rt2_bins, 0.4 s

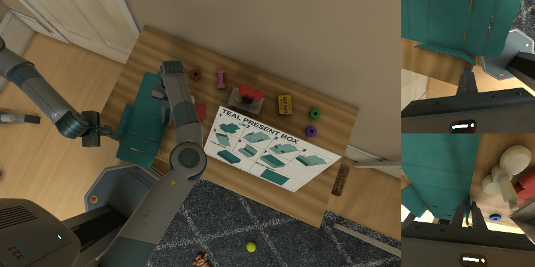R 560 -22 37, -52 -13 -85, 29 -96 -3, 20. L 372 155 43, 4 2 -100, -78 -62 -5, 0. Base. Camera 485 -264 1009, 11 9 -99, 57 -82 -1

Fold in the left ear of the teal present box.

0 128 128 127 128 128 128 255 132 119 124 133 123 78 255 128 128 128
